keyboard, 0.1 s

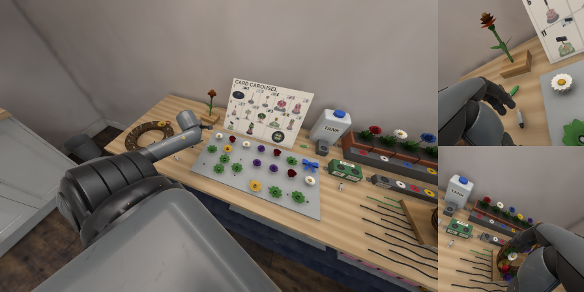R 552 229 35, 0 100 0, 71 0 71, 96, tips 17 -13 122, 29 106 123, 6 107 125, -18 107 121. L -111 565 549, 0 100 1, 3 1 -100, 62, tips 17 -8 124, 27 -86 125, 6 -86 124, -13 -40 66. Base. Head 45 50. Camera 649, 0 76 64, 100 0 0

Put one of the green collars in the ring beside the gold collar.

L> d17 f4 s10 e1
